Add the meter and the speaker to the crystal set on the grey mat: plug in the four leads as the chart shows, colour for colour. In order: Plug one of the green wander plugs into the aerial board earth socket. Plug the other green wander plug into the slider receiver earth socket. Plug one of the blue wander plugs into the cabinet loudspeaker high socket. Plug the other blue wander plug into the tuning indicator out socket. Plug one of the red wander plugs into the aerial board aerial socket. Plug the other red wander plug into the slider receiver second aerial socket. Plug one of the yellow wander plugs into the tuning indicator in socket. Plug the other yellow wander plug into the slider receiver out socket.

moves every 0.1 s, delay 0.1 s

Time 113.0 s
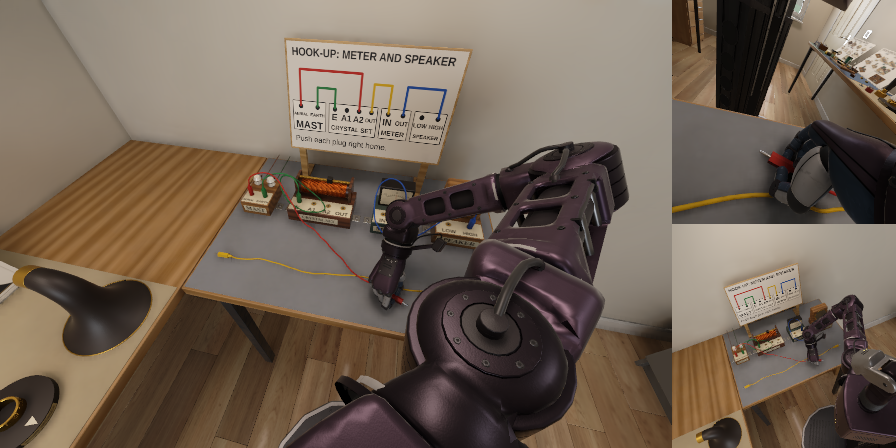C549 R527639318523596488438505422001t515529588i516549590m505537559r491534553l483533548e573554318 E454549

R499484499t501504499i501494497r500500498l500500498
R499485499t500503499i499495497m500500497r500500498
R499488499r500500498l500500498
R499493500m500500498r500501498l500501498
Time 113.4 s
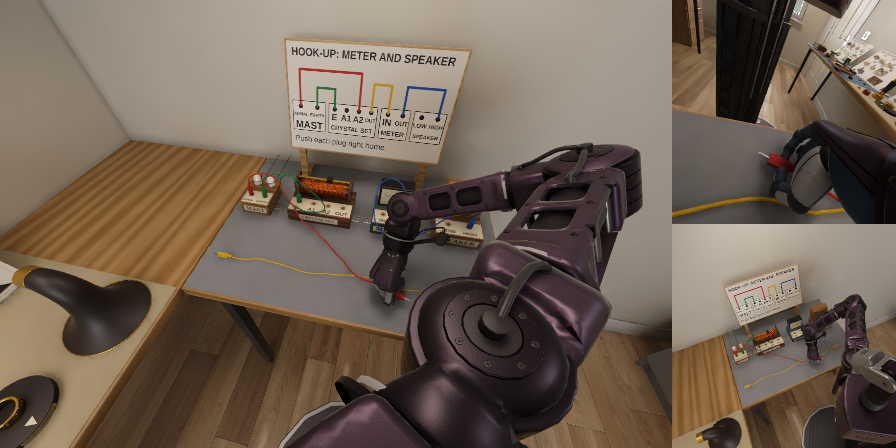C549 R527634317523596488438505422002t515528589i515549591m505537555r492533550l482533545e576553315 E454549

R499497500m500501498r500501498
hold
hold
R497486502506503501500
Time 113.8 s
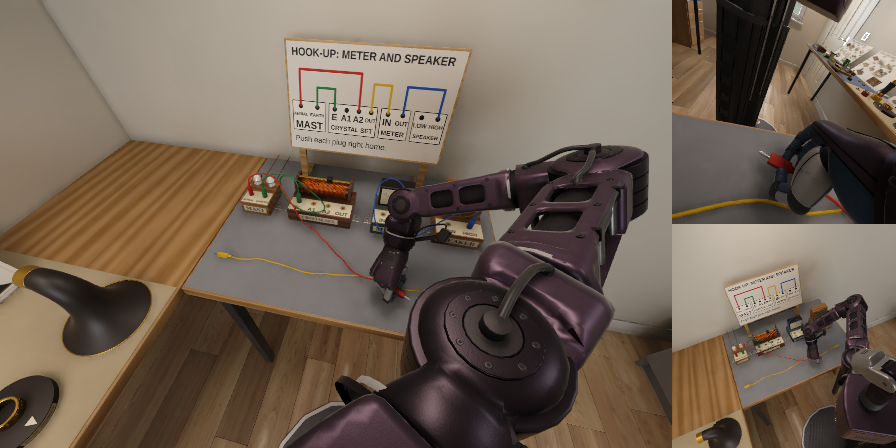C549 R527632318523596488438505422002t515528589i515549591m505538553r492534548l482534543e576553315 E454549

R494472506513506503500
R491461509518508505500
R489459512521508505500t501505498i501494496r500501499l500501499
R486460516522508506500t501507498i502492496
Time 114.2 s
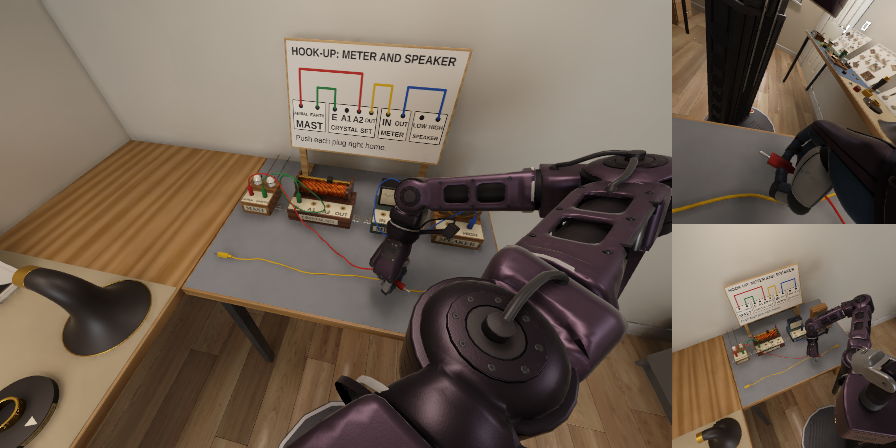C549 R525623320519598501432514428002t515528589i515549591m505538553r492534548l482534543e582552308 E454549

R484464518523508507500t501508497i502491495r500501499
R483468521523507508500t501509496i502490494r500501500
R482472522523506508500t501510496i501489493
R480476524523506509500t501509496i501491494
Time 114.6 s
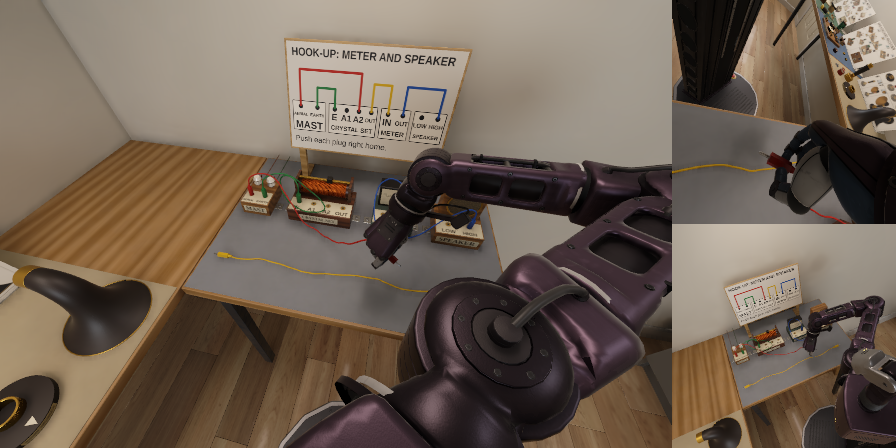C549 R520608328512595530423528443002t515529589i516548591m505538553r492535547l482535542e587551299 E454549

R479479526523506509500t501507497i499492495e501506498
R478482528523506510500t502509496i498491494e499506501
R477484530523506510500t502510496i502490494e498506504
R476487531523506511500t502511495e496505507
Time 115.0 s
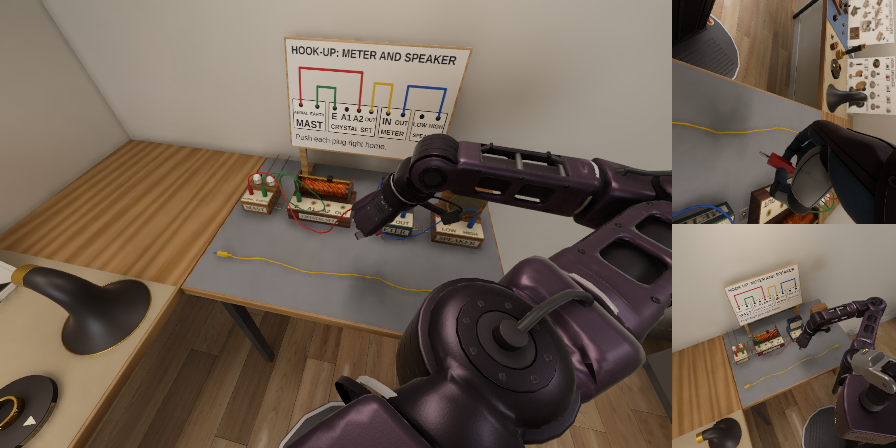C549 R511597341504579561414534462002t515529589i515548591m505538553r492536547l482535542e587552300 E454549

R475491531522506512500t502512495i503488493
R475495531521507512500
R474499532521508512500
R475504532520509513500
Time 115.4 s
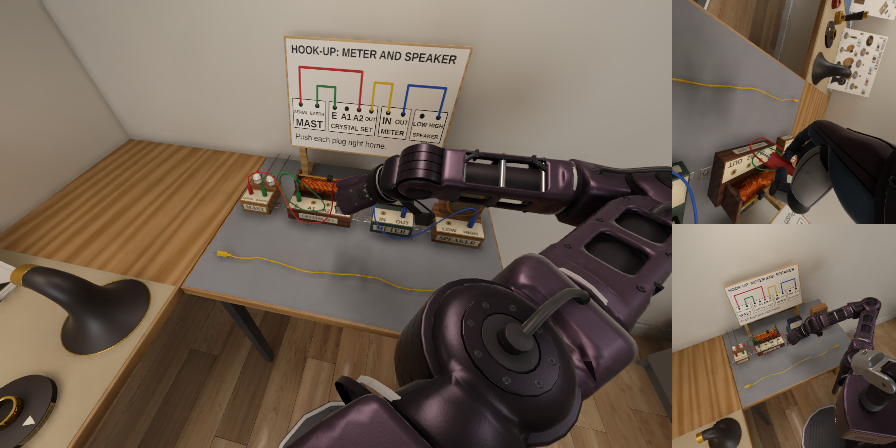C549 R501593355500559581406528480001t515529589i515548591m505538553r492536547l482535542e583554306 E454549

R475509532520510513500
R477517530518512513500
R478523528516513513500
R482527527513511512500
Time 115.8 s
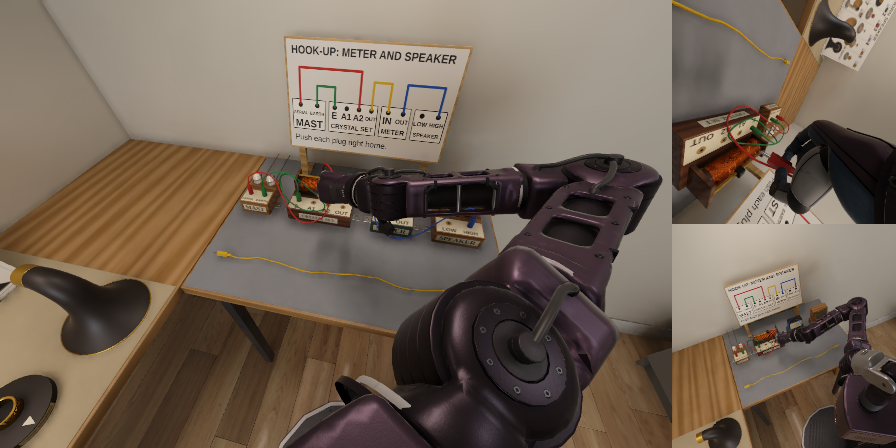C549 R493596367504539592401516498001t515529589i515548591m505538553r492536547l482535542e576556315 E454549

R487529526510509510500
R494526525506506506500
R499519524503503503500
R502512519
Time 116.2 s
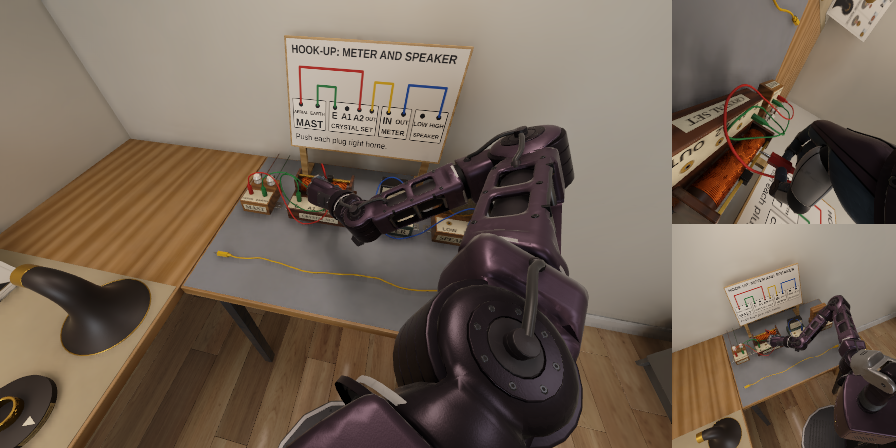C549 R488606378511527596401501512001t515529589i515548591m505538553r492536547l482535542e561554328 E454549

R502507513500501500500e499507499
R500503506t501508498i502491495r500501499
Rt500504499i501494497
hold
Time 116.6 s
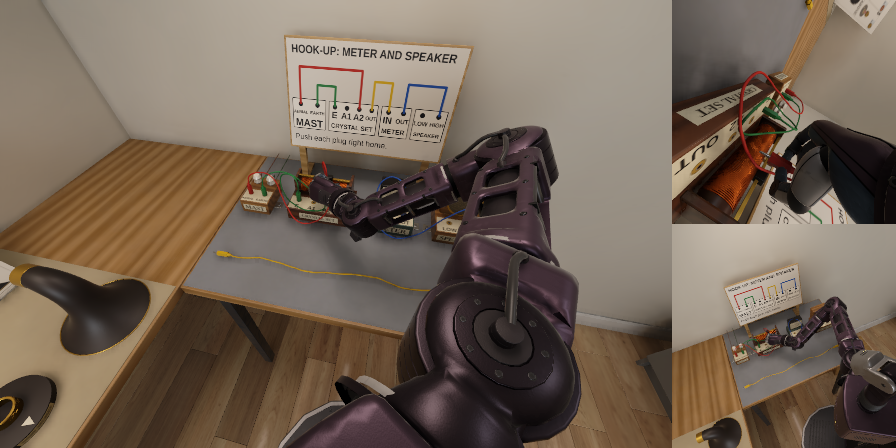C549 R489609384513526596401500513001t515529590i515548591m505538553r492536547l482535542e559556330 E454549

hold
R500500499
R500503499
R501509498
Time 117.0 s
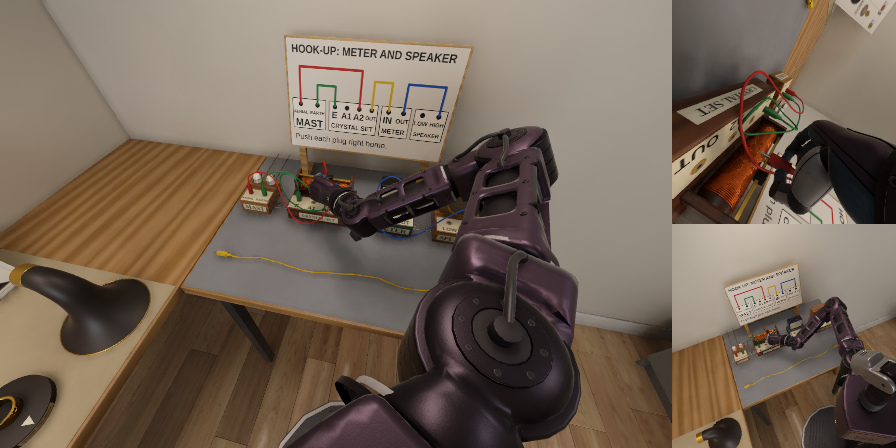C549 R489609384513526596401500513002t515528590i515548591m505538553r492537546l482535542e559556330 E454549

R501514498e497508500
R501516498e497508501
R501514499e495506502
R499508499e495501503
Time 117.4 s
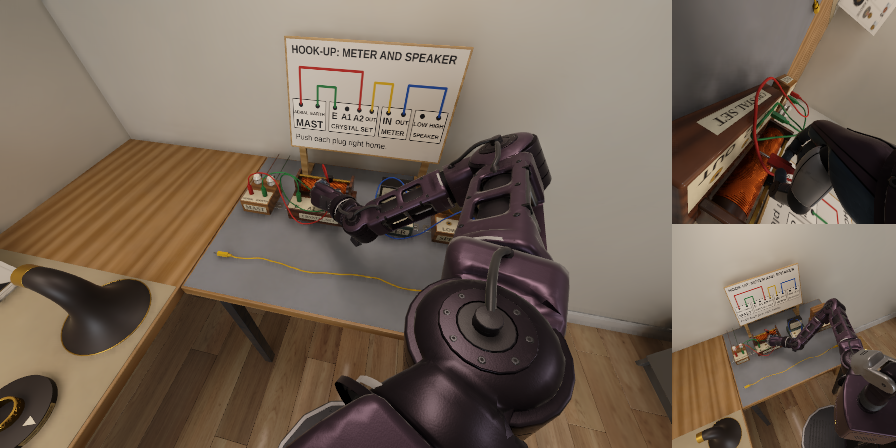C549 R489615384513526596401500513002t515528590i515548591m505538553r492537546l482535542e558559330 E454549

R499504499e498501501
hold
hold
hold
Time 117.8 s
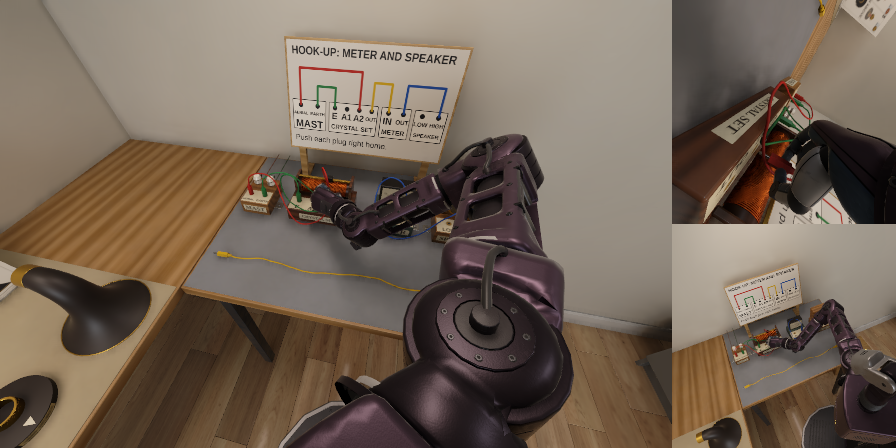C549 R489617383513526596401500513002t515528590i515548591m505538553r492537546l482535542e556559331 E454549

R499501500
R499502500
R499504500
R499505499
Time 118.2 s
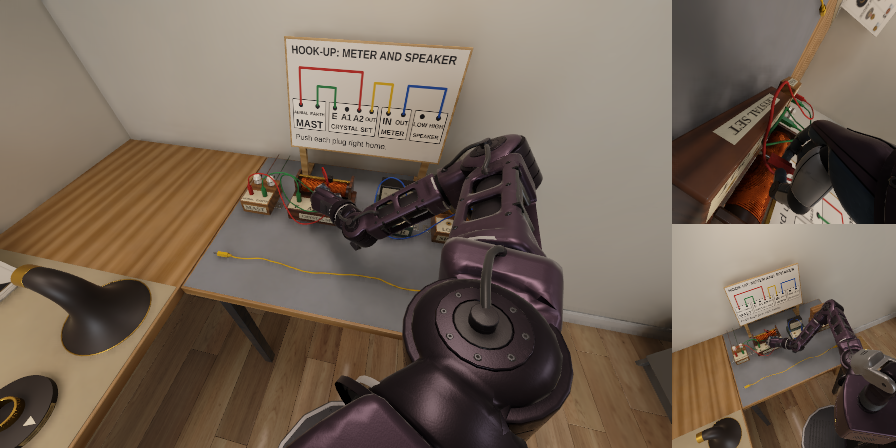C549 R489618384513526596401500513002t515528590i515548591m505538553r492537546l482535542e556560331 E454549

R499505499501500500500
R500503499
hold
hold
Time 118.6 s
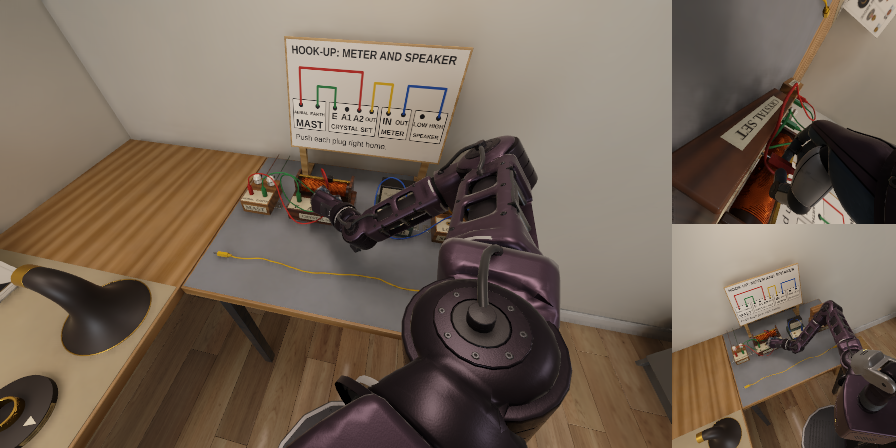C549 R489619384513525596401500513002t514528590i515548591m505538553r492537546l482535542e555561332 E454549

hold
R500501500500500501500t501507498i501492496r500499501l500500501
Rt502512495i503488493m500500501
R500502499500500501500t503516492i504485490
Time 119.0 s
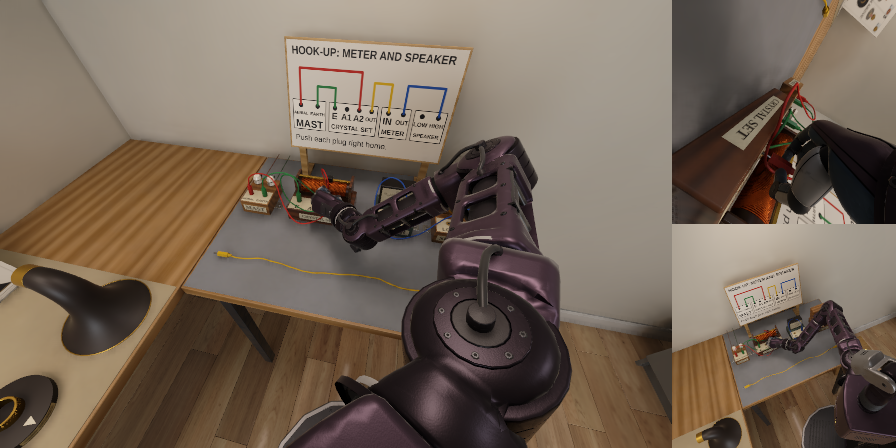C549 R489620384513525596401499513002t514528590i515548591m505538553r492536547l481535543e555561332 E454549

R500503499500500501500t503518490i504483487
R500505499500500502500t503519489i504482486m500500499
R500506500t503520488i504481485
R501507500500500501500
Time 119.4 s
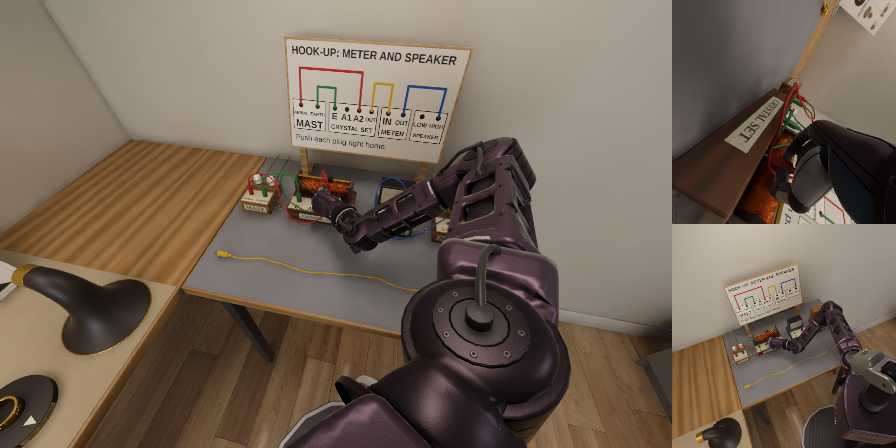C549 R489621384512526596401496513001t514529590i516548590m505538553r492536548l481535543e554561332 E454549

R501506500t504520487i504481487r499501499
R501507499500500501500t504520487
R501508499
R501509499500499501500
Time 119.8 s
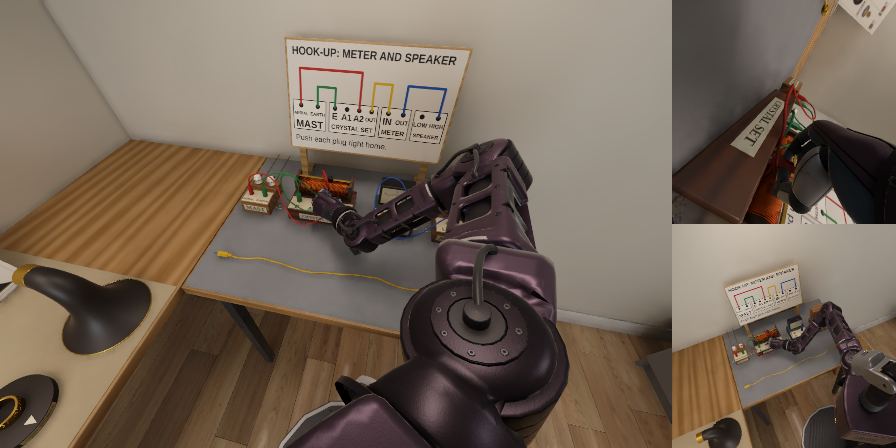C549 R489622384512525596401494513000t513530589i515548591m505538552r491537547l481535543e554562332 E454549

R501509500
R501510500500500500500
R501509500500500500500i505479485
hold
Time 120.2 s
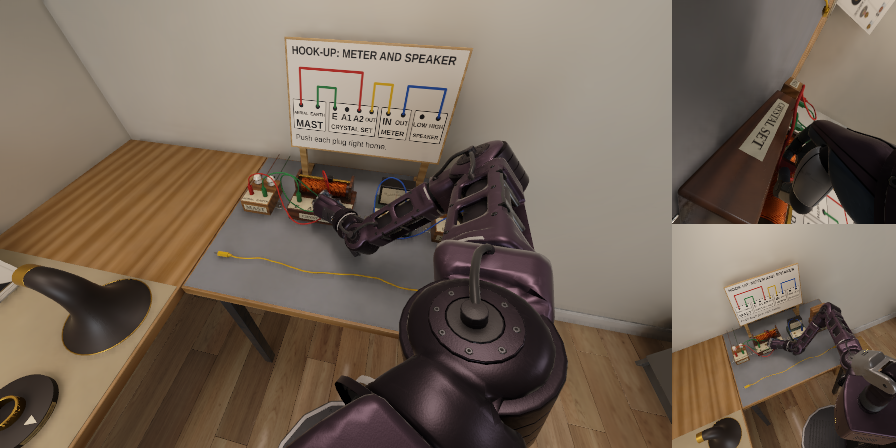C549 R490623384511525596401492513000t512531589i515549591m505538552r491537547l481535543e553563333 E454549

hold
R501507500499500499500
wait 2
R501504500t506517490i504481487m500500501r500499501
R500502499t505507497i502491494m500499504r501498503l500500501
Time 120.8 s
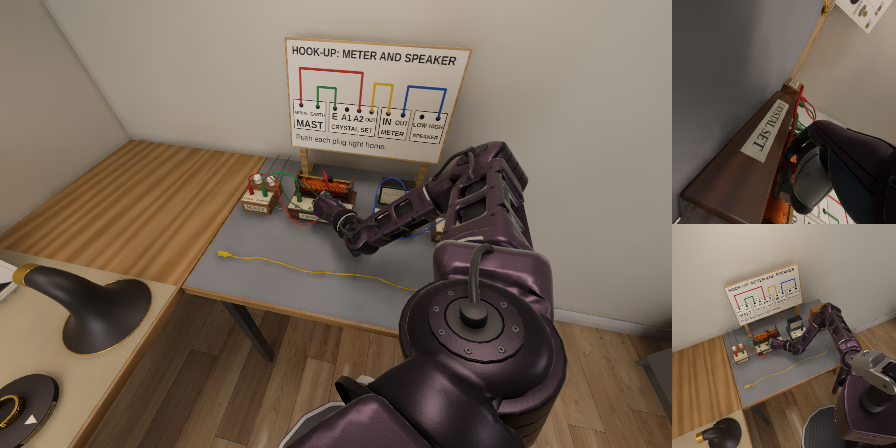C549 R490624385511525596401492513000t511531589i515549592m505538552r491537547l481535543e553563333 E454549

R500501498t504495502i500504499m500500505r501498506l501499503
R500500497t503490502i499509500m500499507r500498507l501498504
Rt502489502i499509500m500499506
Rm500500504r500500502
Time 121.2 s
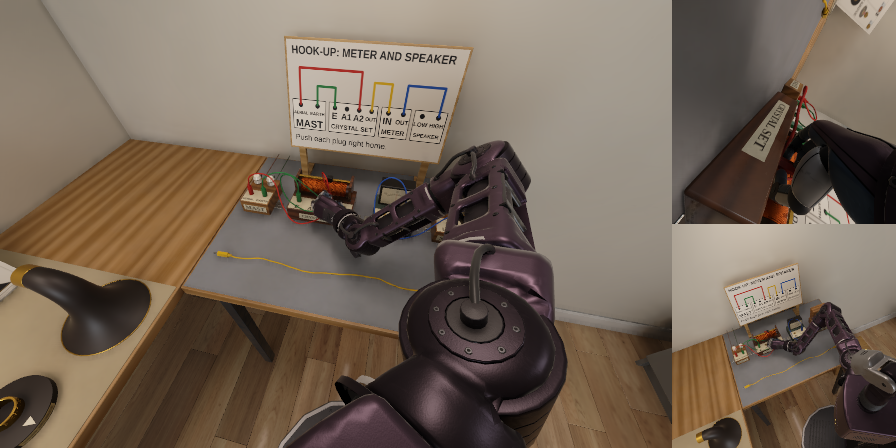C549 R490624383511526596401493513011t514523591i515557592m505536560r492533554l482533547e554563332 E454549

Rt500497500i499502500m500500502r500500501l500500501
Ri500499500l500500501
Rt500501500i500499500l500500501
R499498497t500501500l500500501
R498495492501500501500l500500501
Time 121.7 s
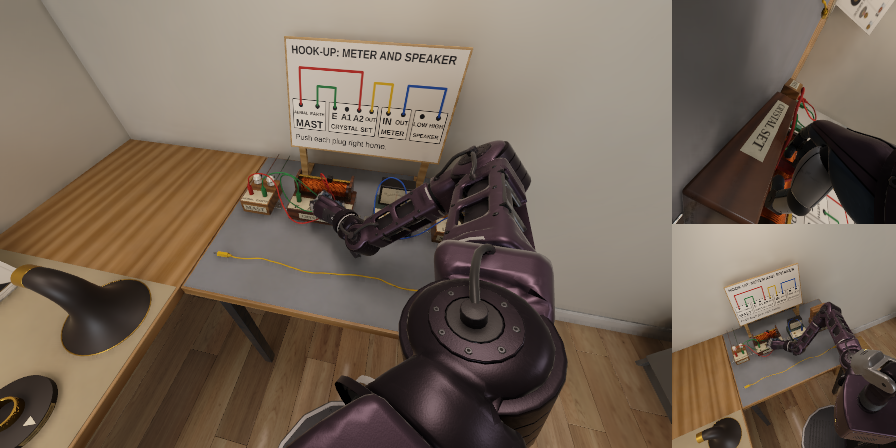C549 R490623383511526596401493513014t514520591i514558592m505536562r492533555l482533548e553563332 E454549

R497491484
R496489477
R498484472499498500500l501500501
R501477471496495500500
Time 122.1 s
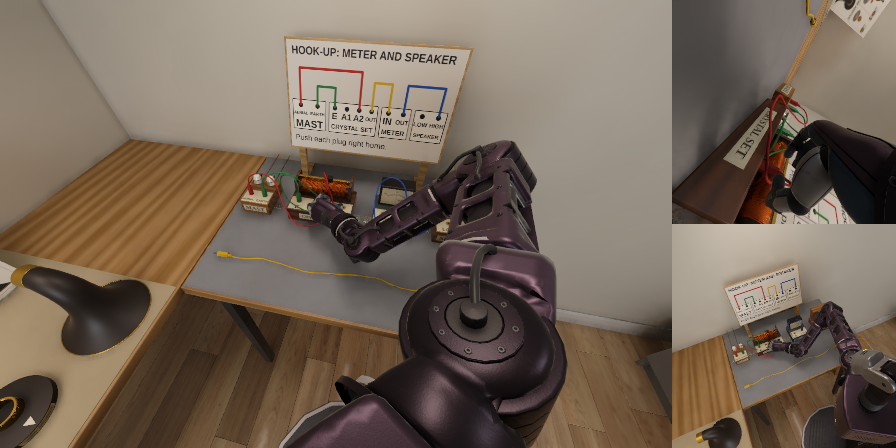C549 R489620376510525596401492513013t514521591i514558592m505536562r492533555l482533549e555562331 E454549

R507468475493491500500
R515462480489487499500
R521460483485484498500
R525463483483482498500
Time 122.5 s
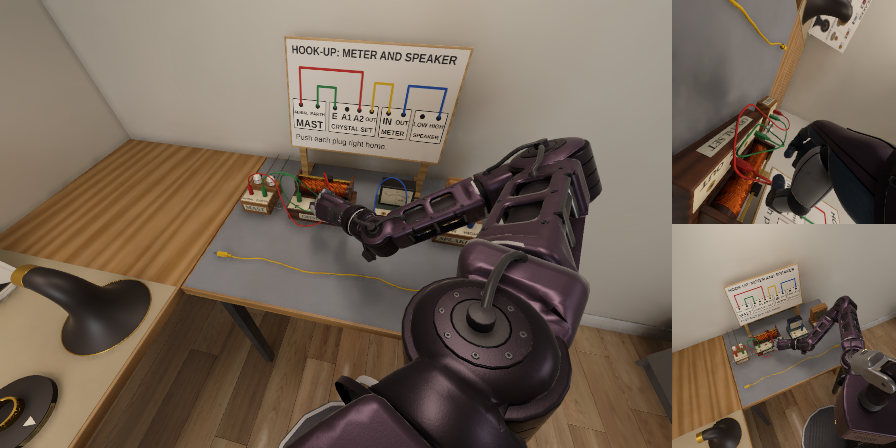C549 R492608367498536593400494500013t514521591i514558592m505536562r492533555l482533550e569556323 E454549

R528467483483480497500
R530472483484480496500
R531476483484481495500
R531481482484481494500
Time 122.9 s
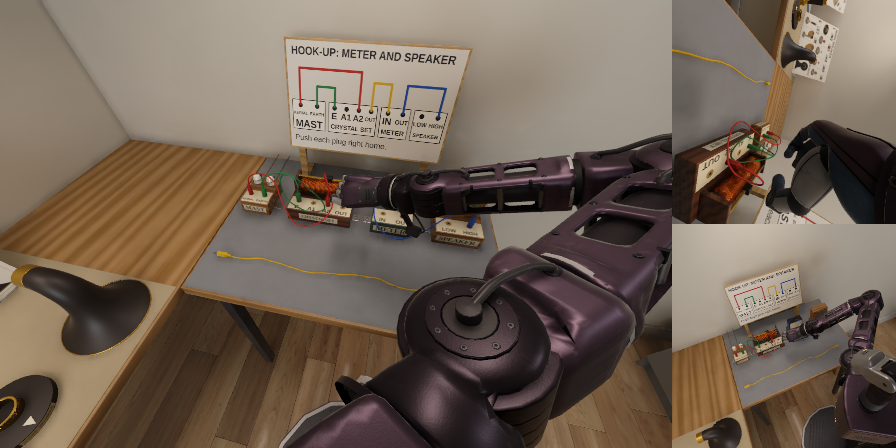C549 R503596360478557579403496476013t514521591i514558592m505536562r492533555l482533550e585543303 E454549

R532485481483481493500
R534489481484482491500
R535493481484482490500
R536497480485482488500
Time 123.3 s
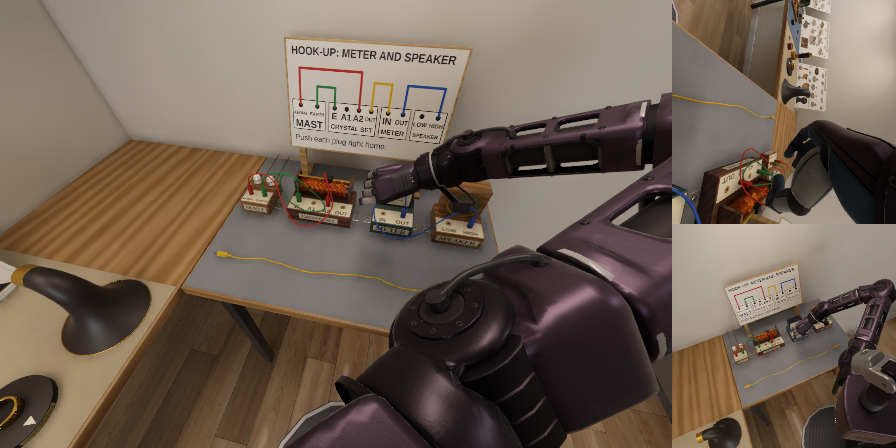C549 R516591351467575558412498453013t514521591i514558592m505536562r492533555l482533550e584523295 E454549

R535501480485483487500
R534504480486483487500
R534507480486483486500
R533510480487483485500
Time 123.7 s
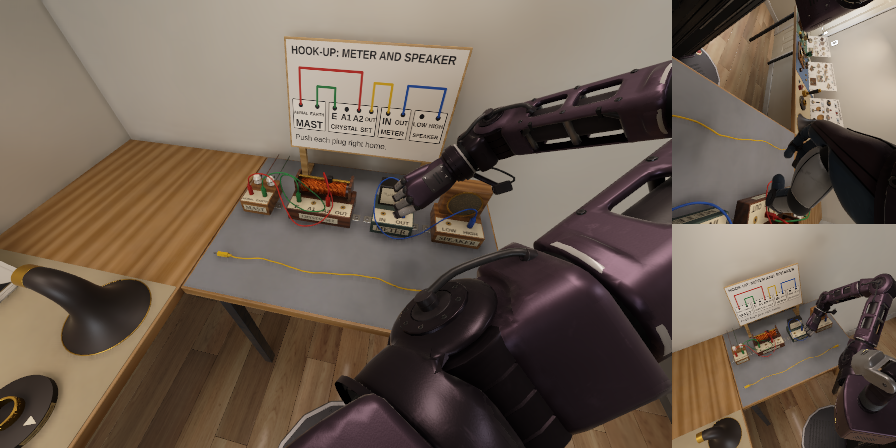C549 R530592342470589535426501433013t514521591i514558592m505536562r492533555l482533550e579514295 E454549

R533514480488483483500
R531518481489483483500
R529521482490483483500
R527525482491483482500
